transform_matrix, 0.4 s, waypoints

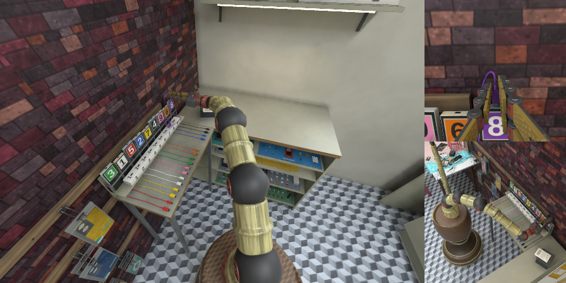R 948 -159 233, 78 62 1, 62 -78 3, 11. Base. Camera 43 142 766, 58 -39 -72, -56 -83 0
matrix: -0.021 0.620 0.784 0.948 0.018 -0.784 0.621 -0.159 1.000 0.027 0.005 0.233; gripper: 0.011
base: 0.000 0.000 0.000

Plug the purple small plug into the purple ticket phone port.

matrix: 0.010 0.621 0.784 0.948 0.030 -0.784 0.620 -0.159 1.000 0.017 -0.026 0.215; gripper: 0.000
